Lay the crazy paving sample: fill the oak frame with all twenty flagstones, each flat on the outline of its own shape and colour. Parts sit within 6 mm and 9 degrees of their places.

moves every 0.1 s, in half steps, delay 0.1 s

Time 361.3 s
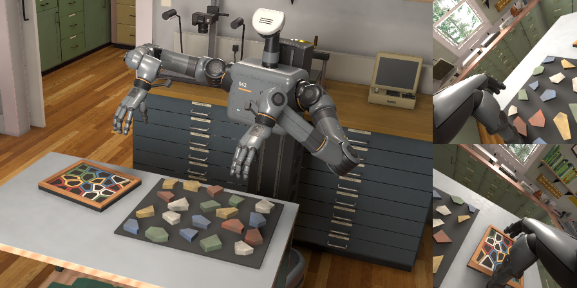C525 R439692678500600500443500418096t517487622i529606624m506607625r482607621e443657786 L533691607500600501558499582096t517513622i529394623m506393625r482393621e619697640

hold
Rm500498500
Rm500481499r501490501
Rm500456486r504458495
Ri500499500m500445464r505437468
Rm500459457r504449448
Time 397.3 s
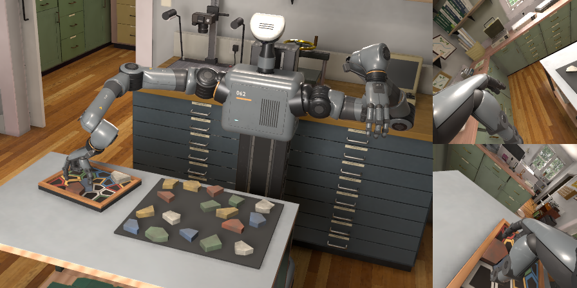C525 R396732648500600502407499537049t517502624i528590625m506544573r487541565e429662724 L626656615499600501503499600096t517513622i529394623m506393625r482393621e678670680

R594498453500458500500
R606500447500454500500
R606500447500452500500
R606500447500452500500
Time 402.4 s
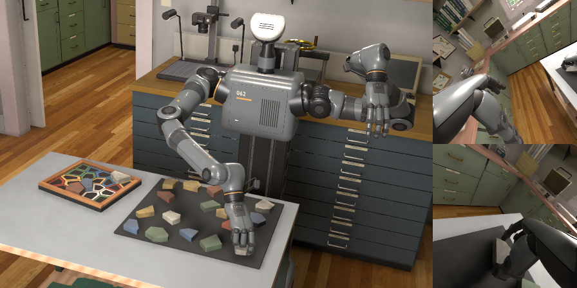C525 R535743576500600499528499404036t517510624i527582625m506544575r487540567e470682668 L626656615499600501503499600096t517513622i529394623m506393625r482393621e678670680

Rt500504500
Rt500504500i500495500
Rt500499500i500494500
Rt500502500i500497500m500500499r500500499
Rt501507500i500494499m500500497r500500497
Rt501509499
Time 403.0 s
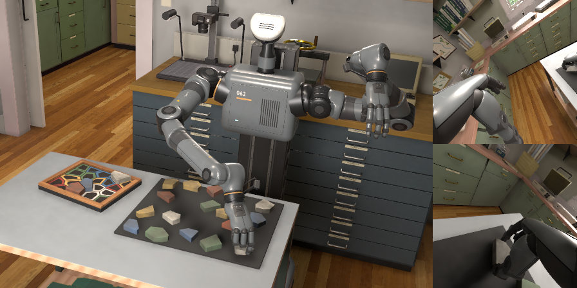C525 R535743576500600499528499404032t517511624i526576625m506544575r487540567e471682668 L626656615499600501503499600096t517513622i529394623m506393625r482393621e678670680

R500498500t501510499i500492498m500500497r500500497
R500492500m500500497r500500497
R500482500m500500497r500500497
R500472500i499491499m500500497r500500497
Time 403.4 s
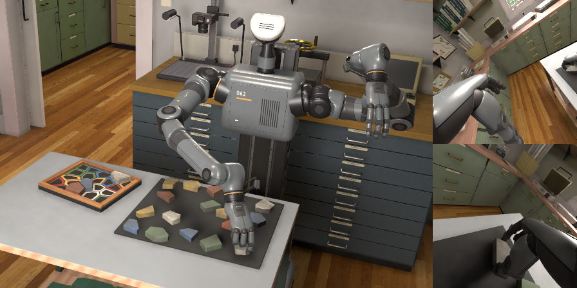C525 R535742576500600499528499404030t517513624i526576625m506544571r487540563e470682667 L626656615499600501503499600096t517513622i529394623m506393625r482393621e678670680

R500464500
R498462502500502500500m500500497r500500497
R493466505500508500500
R481478513500518500500m500500497r500501498
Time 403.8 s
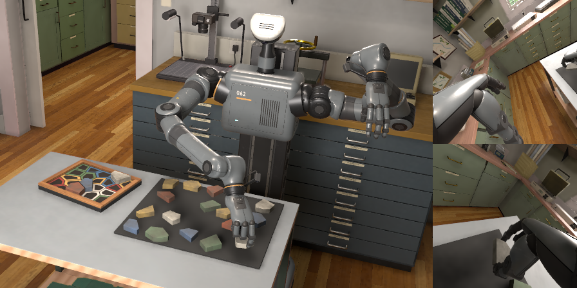C525 R535737576500600499528499404030t517513624i526576625m506544568r487540560e469678667 L626656615499600501503499600096t517513622i529394623m506393625r482393621e678670680

R465488522500528500500
R449494533500542500500m500500497r500501499
R435496541500554500500e459486523
R430498546500560500500m500501499r500501499e461490525
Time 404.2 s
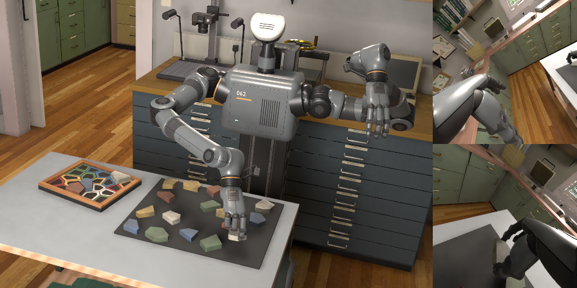C525 R527733581500600498506498400030t517513624i526576625m506544565r487541558e463674670 L626656615499600501503499600096t517513622i529394623m506393625r482393621e678670680

R426500547502562500500
R424500549502564502500
R424502549502564502500
R426500549502564500500
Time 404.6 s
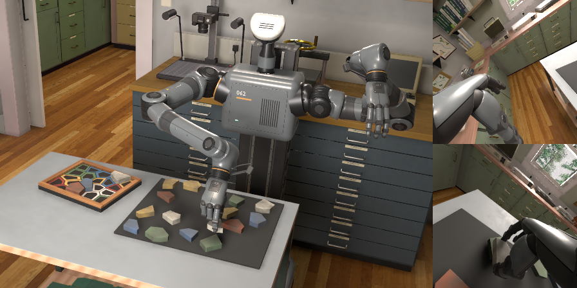C525 R512732591500600498461498408031t517513624i526576625m506545564r486542557e455672676 L626656615499600501503499600096t517513622i529394623m506393625r482393621e678670680

R424500549502566500500
R426500549502564500500
R426500549504564501500
R424500549504564503500
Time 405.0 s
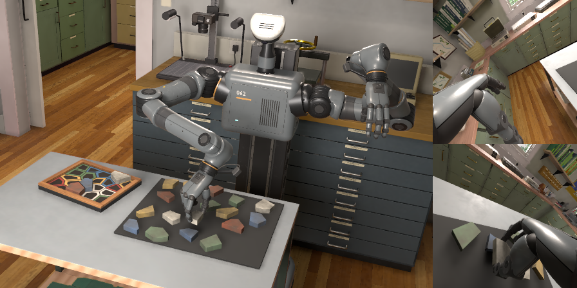C525 R497732600499600498426498433031t517513624i526576625m506545564r486542557e450671680 L626656615499600501503499600096t517513622i529394623m506393625r482393621e678670680

R424502547502564502500
R424502549502566500500
R423502551502566498500e482484519
R424500549502564500500e483458515
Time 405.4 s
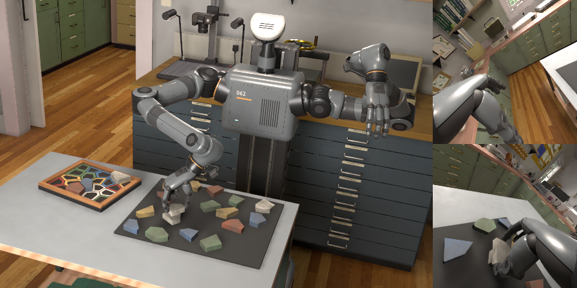C525 R481732611498600499403498474031t517513624i526576625m506545564r486542557e446671684 L626656615499600501503499600096t517513622i529394623m506393625r482393621e678670680

R426498547502564500500e487454514 Le500498500
R426498547502564500500e489458514
R424500549502564498500e488456518
R424500549502564498500e485470524
